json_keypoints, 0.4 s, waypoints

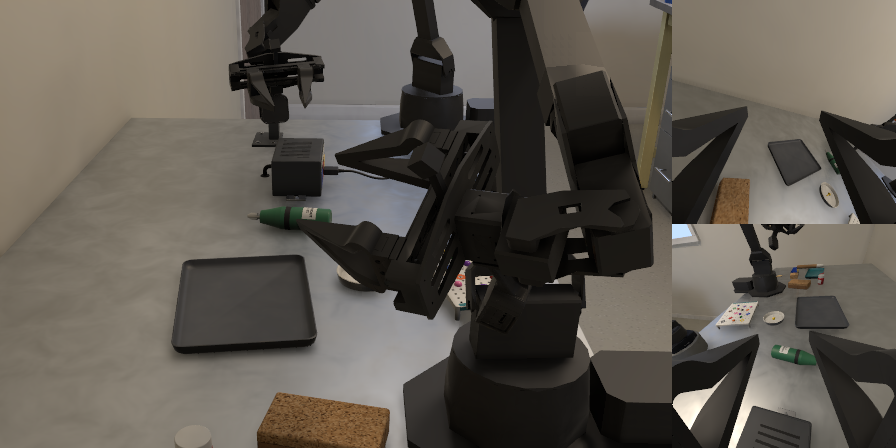R 316 -64 161, -27 91 -32, 96 27 -4, 46. L 229 544 261, 88 -47 -8, -39 -80 46, 66. Camera 213 1078 479, 2 -91 -41, -100 -3 0
{"right": {"points": [348.4, -173.3, 199.3, 284.5, -73.2, 162.1, 347.6, -55.4, 159.6]}, "left": {"points": [123.7, 600.1, 270.3, 212.6, 509.4, 281.2, 245.8, 578.0, 241.3]}}

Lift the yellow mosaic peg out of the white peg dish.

{"right": {"points": [358.9, -82.1, 198.8, 302.2, 3.0, 130.1, 355.9, 16.6, 125.1]}, "left": {"points": [123.6, 600.1, 270.3, 212.6, 509.5, 281.2, 245.8, 578.1, 241.3]}}
